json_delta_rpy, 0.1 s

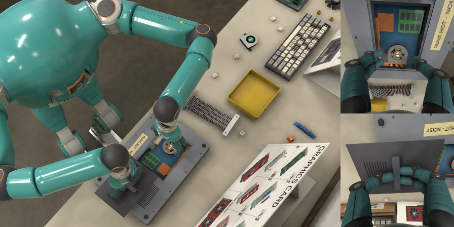R 556 -71 890, 1 0 -100, -20 98 0, 8, tips 0 -14 129, 12 12 130, -12 11 130. L 528 120 859, 1 0 -100, -98 -19 -1, 60, tips 0 39 145, 12 -38 147, -12 -38 147. Base. Camera 947 -179 2123, -36 26 -90, 65 76 -3

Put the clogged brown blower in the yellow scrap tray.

{"right": {"grip": 0.00}, "left": {"position": {"x": -0.4, "y": 0.5, "z": -8.9}, "grip": 0.48}}
